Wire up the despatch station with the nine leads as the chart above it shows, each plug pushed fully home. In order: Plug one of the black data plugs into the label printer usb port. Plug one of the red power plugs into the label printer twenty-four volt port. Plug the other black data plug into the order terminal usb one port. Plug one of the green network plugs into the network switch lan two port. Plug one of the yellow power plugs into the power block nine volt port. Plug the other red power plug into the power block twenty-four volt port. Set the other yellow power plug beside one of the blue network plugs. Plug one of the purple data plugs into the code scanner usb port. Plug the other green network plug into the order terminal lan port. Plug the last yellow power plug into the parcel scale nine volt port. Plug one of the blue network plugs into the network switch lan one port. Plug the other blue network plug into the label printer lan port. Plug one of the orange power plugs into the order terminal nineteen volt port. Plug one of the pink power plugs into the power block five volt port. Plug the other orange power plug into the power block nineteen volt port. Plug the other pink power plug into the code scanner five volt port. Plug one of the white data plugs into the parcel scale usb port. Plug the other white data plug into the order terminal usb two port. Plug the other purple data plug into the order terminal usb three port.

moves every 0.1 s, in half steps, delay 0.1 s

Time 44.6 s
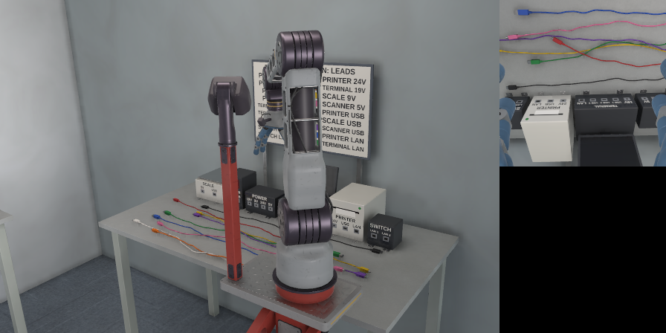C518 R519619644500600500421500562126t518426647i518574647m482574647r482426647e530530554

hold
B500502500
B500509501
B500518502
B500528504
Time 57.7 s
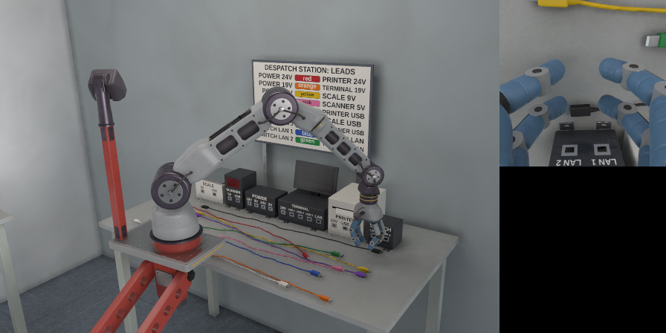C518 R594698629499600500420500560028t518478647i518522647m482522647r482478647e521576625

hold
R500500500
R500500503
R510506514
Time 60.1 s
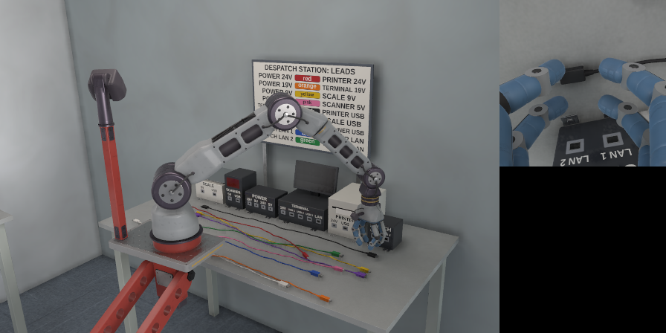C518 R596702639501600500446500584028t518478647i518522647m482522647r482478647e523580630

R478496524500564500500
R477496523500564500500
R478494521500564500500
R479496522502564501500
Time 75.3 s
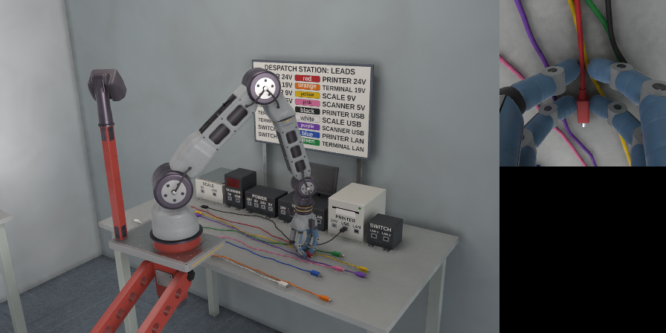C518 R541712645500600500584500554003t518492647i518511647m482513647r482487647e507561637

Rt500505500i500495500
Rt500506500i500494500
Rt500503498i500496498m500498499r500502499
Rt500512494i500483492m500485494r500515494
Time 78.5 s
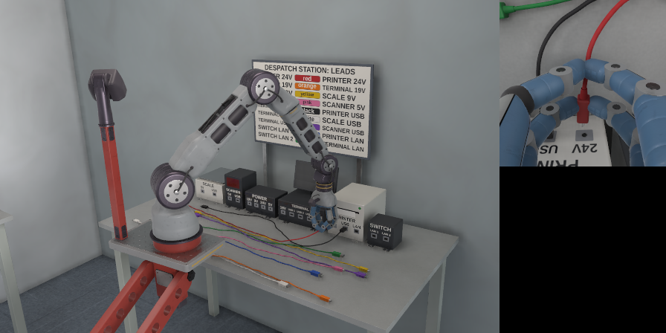C518 R563702667499600499421500561000t519497646i518507646m482511646r482489645e507565647

R506514509
hold
hold
hold
R503500502504496498500
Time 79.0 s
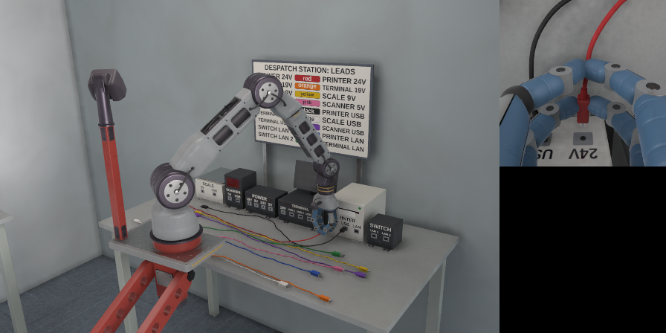C518 R564704668500600499421500561000t519497646i518507646m482511646r482489645e508567648

R508502506505494496500
R510502507505492496500
R511502508505492496500
R512500511
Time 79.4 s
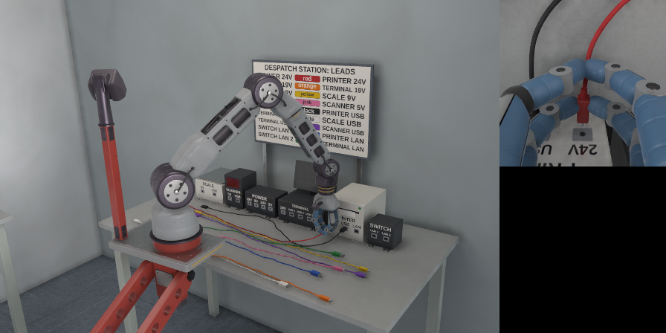C518 R565704669502600502419500558000t519497646i518507646m482511646r482489645e509567648

R511500512503498500500
R510500514
R509500511
R511500512
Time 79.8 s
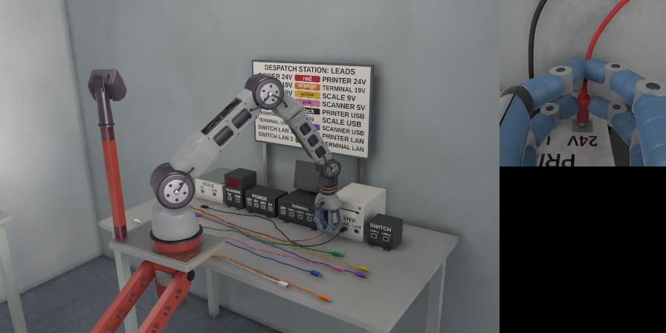C518 R567704672502600504417499556000t519497646i518507646m482511646r482489645e510568648

R512500514
hold
R508498510
hold
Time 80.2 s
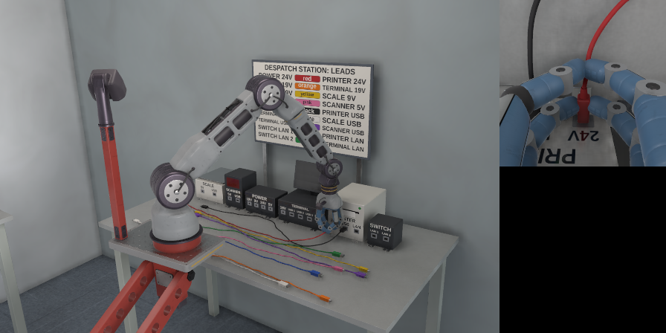C518 R568704673502600504417499556000t519497646i518507646m482511646r482489645e510569649

hold
R505500506t500523486i500467479m500468481r500531482
R507500507t500524485i500466478m500467480r500532481
R508498510m500466480
R508498510
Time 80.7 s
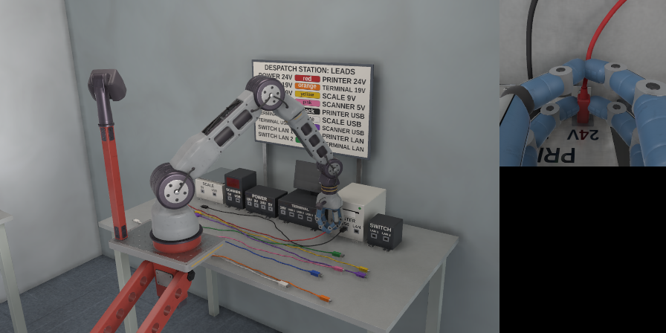C518 R568704673502600504417499556000t519497646i518507646m482511646r482490645e510569649

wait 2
R507498507t500521487i500469481m500469482r500530483
R505498506t500508494i500484491m500483492r500517492
R505498503t500492499i500502499m500499499r500500499
R503498502t500487501i500509501m500505501r500494501
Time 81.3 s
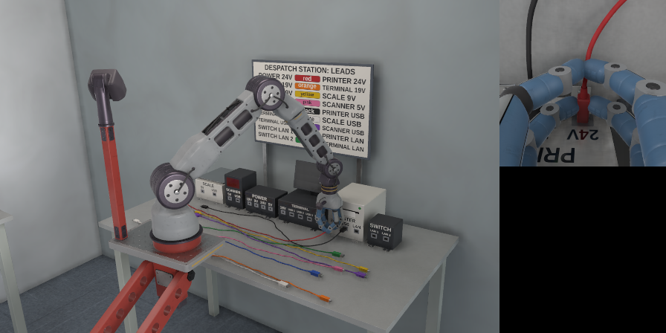C518 R568704673502600504417499556000t519493646i518507645m482512646r482488646e510569649

Rt500488501i500511501m500506501r500494501
R499500502t500493501i500510501r500495501
Rt500498500i500504500m500502500r500498500
Rt500501500i500499500
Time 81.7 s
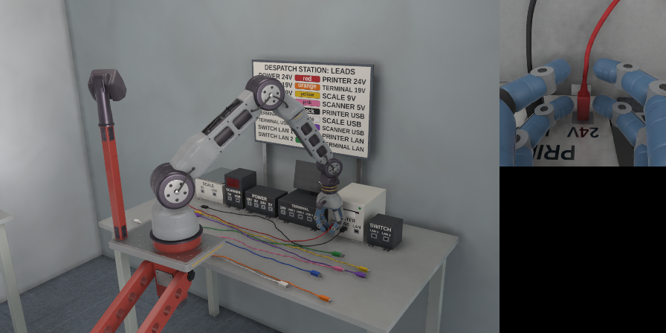C518 R568704673503600504417500556020t519482647i518519647m482517647r482483646e510569649

R500496500t500499500i500501500m500502500r500498500
R498484496t500495500i500504500m500505500r500495500
R491466489t500491500i500508500m500508500r500492500
R470450474500496500500t500490500i500510500m500510500r500490500
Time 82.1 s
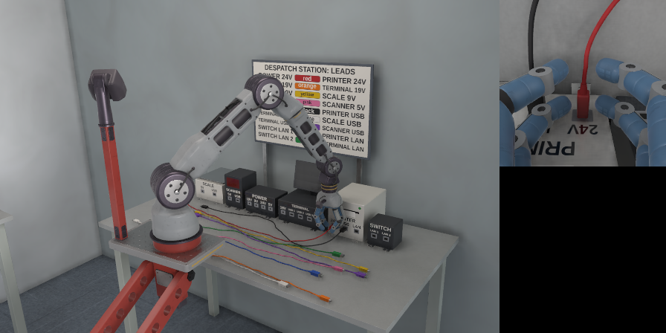C518 R568701672503600504417500556028t519478647i518522647m482521647r482479646e508566648

R444444468500490500500t500492500i500508500m500509500r500491500
R417460503499474502500
R399484549497458500500
R394498577497450500500i500501500m500501500
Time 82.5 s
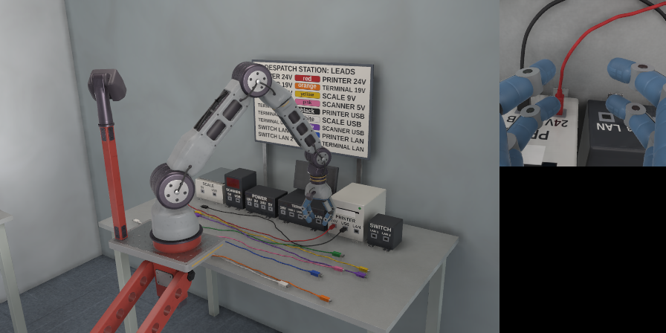C518 R552693674502600504409500541043t519470647i518529647m482530647r482470646e497556648

R394500582499450502500
R395502583499450502500
R395500583499448502500
R395500583499448502500
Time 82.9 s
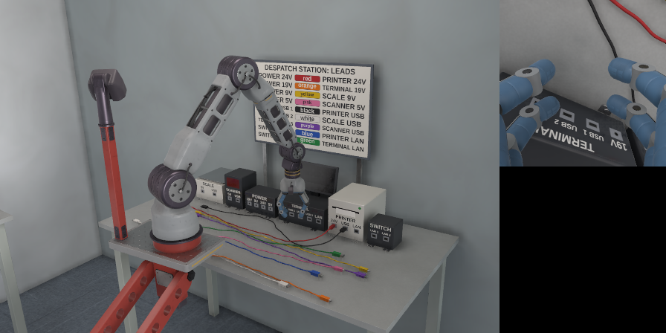C518 R530693691501600503400500504044t519470647i518529647m482530647r482470646e486552658

R395500583499448502500
R394500582499448502500
R395500583500450500500
R394500582500450500500
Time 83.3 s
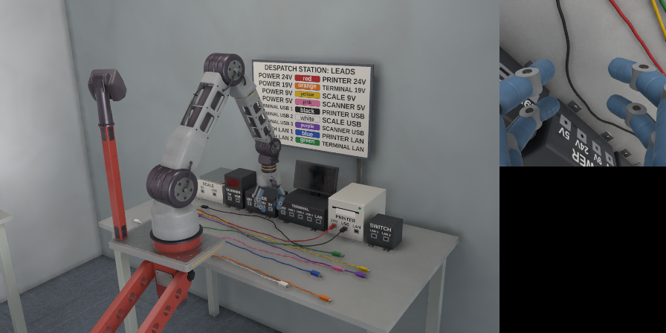C518 R508693709500600502406500467044t519470647i518530647m482530647r482470646e474551668

R395500580500448500500
R396500581499448502500
R395502583499450502500
R395506583500454500500
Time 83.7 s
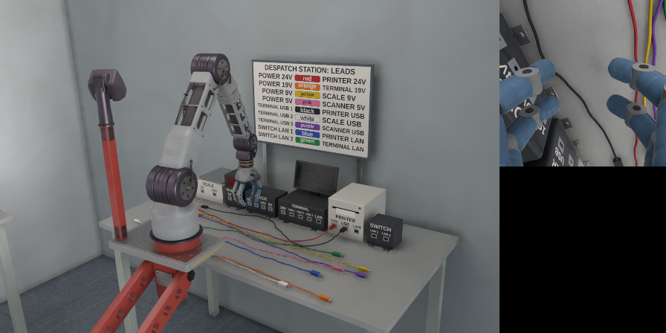C518 R485693726500600500424500435044t519470647i518530647m482530647r482470646e461552678

R398514580500458500500
R405524575500464500500
R414528567500474500500
R436526550500482500500
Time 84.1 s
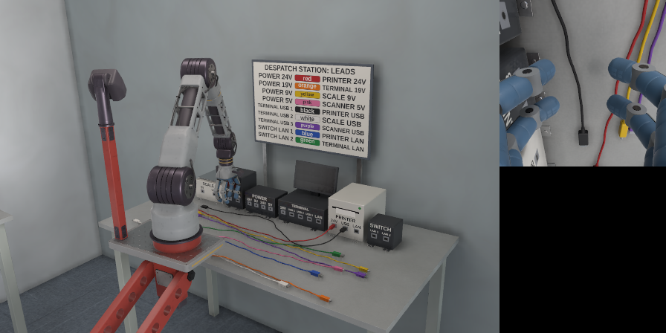C518 R465697742501600499444500417044t519470647i518530647m482530647r482470646e450558689

R460518533502490501500
R482510515502496501500
hold
R500500500
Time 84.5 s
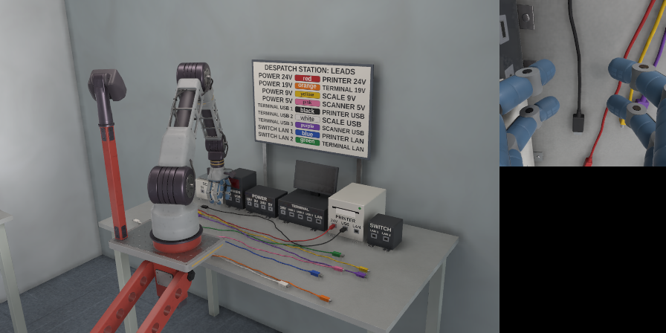C518 R460700747500600500448500415044t519470647i518530647m482530647r482470646e448560692

hold
R499500502t500502500i500498500m500498500r500501500
R489506509500502500500t500506500i500495500m500495500r500505500
R475512519500504500500i500495500m500495500
R453522533500508500500t500506500i500495500m500495500r500505500
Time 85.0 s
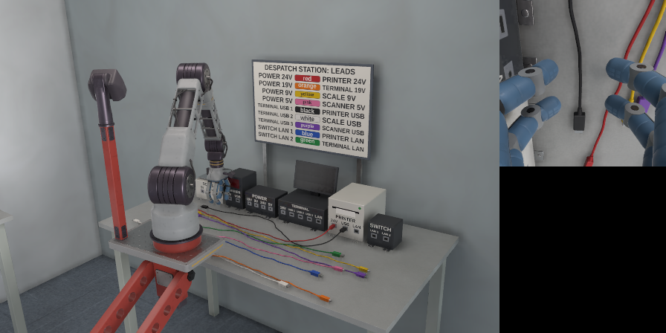C518 R457701749500600500447500415035t519475647i518526647m482526647r482473646e446562694

R439530545502512501500t500504500i500495500m500495500r500505500
R447540541502510501500m500496500r500504500
R466544525t500507498i500491498m500491498r500508498
R485540511500502500500t500501500i500499500m500499500r500502500
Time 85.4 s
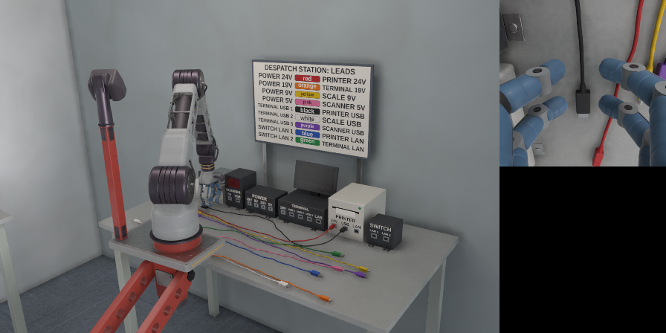C518 R448707756500600500442500419026t519479647i518521647m482522647r482478646e441567699

R495530504t500499500
hold
R500504500
hold
